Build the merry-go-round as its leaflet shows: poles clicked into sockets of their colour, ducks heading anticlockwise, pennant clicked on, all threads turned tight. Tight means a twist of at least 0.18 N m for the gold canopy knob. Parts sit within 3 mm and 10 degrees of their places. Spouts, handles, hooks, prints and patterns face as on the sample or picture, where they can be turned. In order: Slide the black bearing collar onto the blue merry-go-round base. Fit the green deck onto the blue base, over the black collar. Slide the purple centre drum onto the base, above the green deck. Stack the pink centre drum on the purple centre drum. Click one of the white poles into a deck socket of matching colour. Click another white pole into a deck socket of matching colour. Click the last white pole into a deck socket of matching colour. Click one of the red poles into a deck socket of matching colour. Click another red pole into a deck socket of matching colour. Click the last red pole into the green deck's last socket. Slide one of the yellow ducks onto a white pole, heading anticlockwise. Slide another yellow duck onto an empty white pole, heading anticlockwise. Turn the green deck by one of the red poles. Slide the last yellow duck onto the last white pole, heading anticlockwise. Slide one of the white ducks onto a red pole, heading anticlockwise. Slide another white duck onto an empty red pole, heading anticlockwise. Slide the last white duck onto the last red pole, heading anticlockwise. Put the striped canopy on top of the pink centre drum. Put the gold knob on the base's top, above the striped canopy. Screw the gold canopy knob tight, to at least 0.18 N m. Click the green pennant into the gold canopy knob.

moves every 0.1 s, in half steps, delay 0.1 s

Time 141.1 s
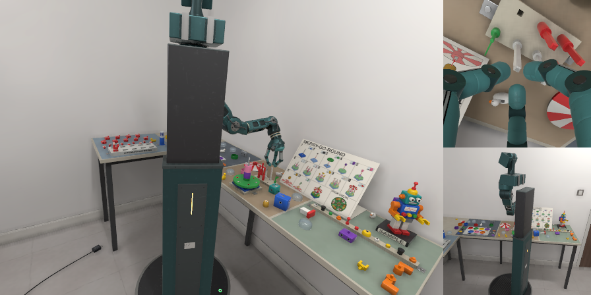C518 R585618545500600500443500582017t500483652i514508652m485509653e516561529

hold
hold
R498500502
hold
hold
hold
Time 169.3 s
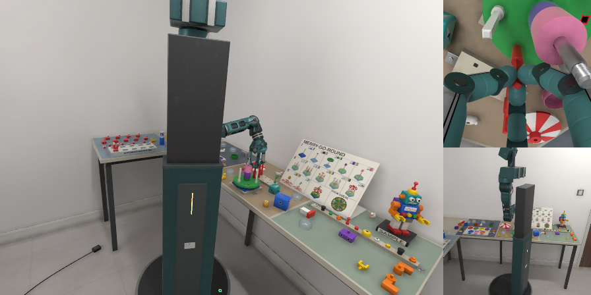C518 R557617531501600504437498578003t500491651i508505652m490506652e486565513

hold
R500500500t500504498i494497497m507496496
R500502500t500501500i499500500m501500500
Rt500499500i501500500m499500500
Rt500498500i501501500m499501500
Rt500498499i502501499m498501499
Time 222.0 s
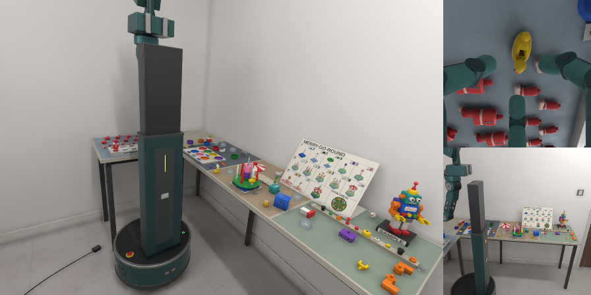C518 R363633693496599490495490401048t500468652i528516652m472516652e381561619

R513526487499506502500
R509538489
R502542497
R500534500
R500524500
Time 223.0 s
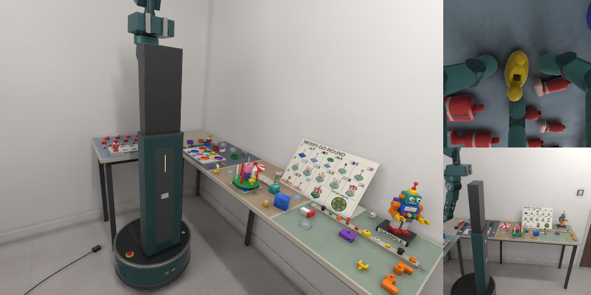C518 R365644691495599490493490401047t500469652i528516652m472516652e381561620

Rt500507500i493496500m507496500
R500504500t500511500i490494500m510494500
Rt500503500i498499500m502499500
R501504498t500504499i495497498m505497498
Rt500507498i490494496m510494496
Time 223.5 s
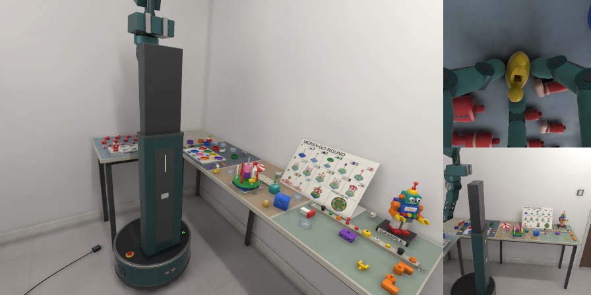C518 R365644692495599490493490401031t500477652i521512652m479512652e381561620

Rt500511496i486492494m514492494
hold
hold
hold
R500498500
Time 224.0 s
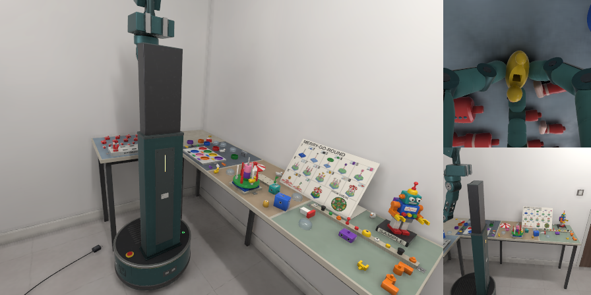C518 R365644691495599490493489401022t500480651i517510651m484509650e381561620

R499478502m508495497
R500452507
R508432526
R524422541500502500500
R553420540500506500500
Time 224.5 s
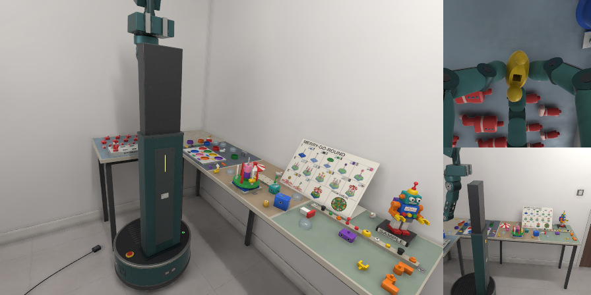C518 R367631696495599490492490401022t500480651i517510651m484509651e382561621

R581426524500512500500i491493496
R598438502500520500500i491493496m507495496
R602454483499528502500i491493496m507495496
R602470469498536499500i491493495m507495496
R600484460498538499500i491493495m507495496
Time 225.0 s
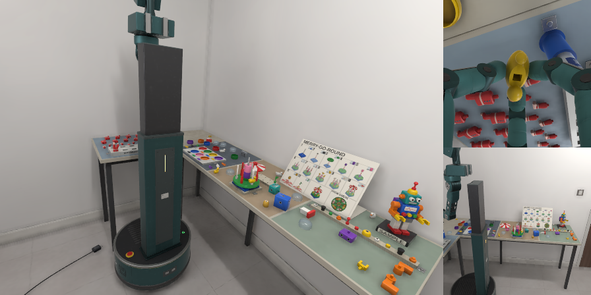C518 R390616697493599491475490404022t500480651i517510651m485509651e388561620

R597500449498536499500i491492495m507495496
R594512443498532499500i491492495m507495496
R578526431501522498500i491492495m507495496
R557536423501510498500i491492495m507495496
R535534432i491492495m507495496
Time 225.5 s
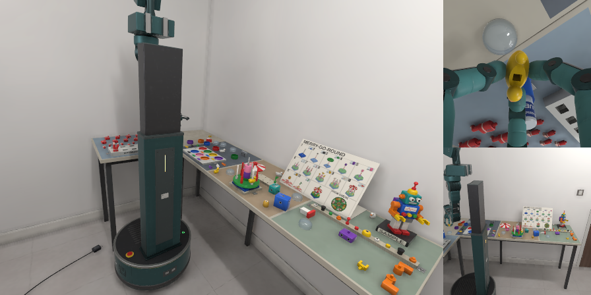C518 R414619681490599493449489415022t500480651i517510651m485509650e394565608

R518524452498498499500i491492495m507495496
R507514476i492492495m507495496
Ri492491495m507495496
Rt500509496i492491495m507495496
Ri492491495m506494496
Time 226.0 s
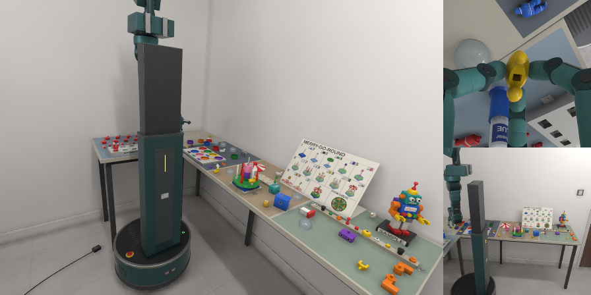C518 R418624672491599493450489414022t500480651i517510651m485509650e393567599

Ri492491495m506494496
Ri492491495m506494496 B496500500
Ri492491495m506494497 B490500500
Ri492491495m506494497 B483500500
Ri492491495m506494497 B475500500
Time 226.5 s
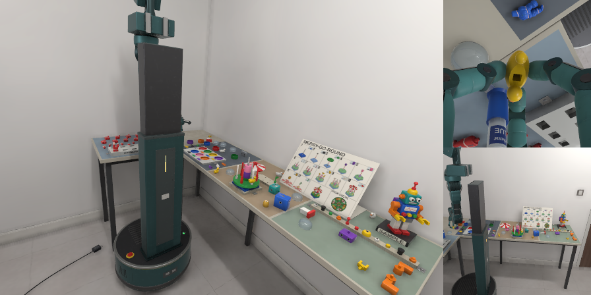C518 R419624671491599492450489414022t500480651i517510651m484509650e394567597

Ri492491495m506494497 B468500500
Ri492491495m506494497 B462500499
Ri492490495m506494497 B456500499
Ri492490495m506494497 B451500499
Ri492490495m506494497 B446500500
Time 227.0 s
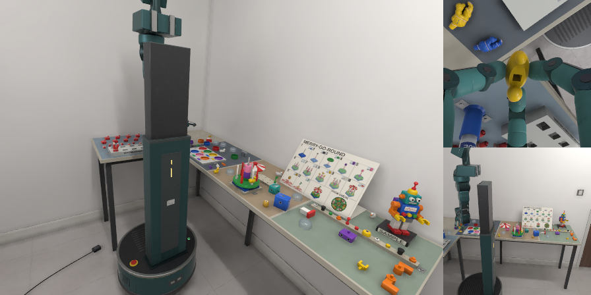C518 R432624655491599492449489414022t500480651i517510651m484509651e405567583

Ri492490495m506494497 B441500500
Ri492490495m506494497 B437500500
Rt500510496i492490495m506494497 B434500500
Ri492490495m505494497 B431500500
Ri492490495m505494497 B429500499
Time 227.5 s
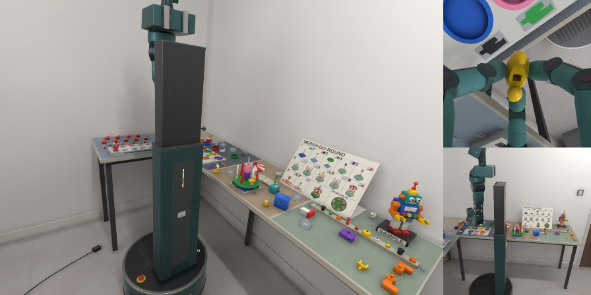C518 R455624625491599492449489414022t500480651i517510651m484509651e430567551

Ri492490495m505494497 B428500499
Ri492490495m505494497 B429500500
Ri492490495m505494497 B429500500
Ri492490495m505494497 B430500500
Ri492490495m505494497 B431500499
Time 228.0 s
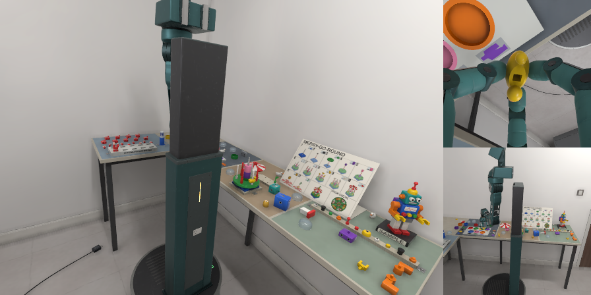C518 R477624597491599493449489414022t500480651i517510651m484509651e450567526

Ri492490495m505494497 B434500499
Ri492490495m505494497 B437500500
Ri492490495m505494497 B441500500
Ri492490495m505494497 B446500500
Ri493490495m505494497 B451500500
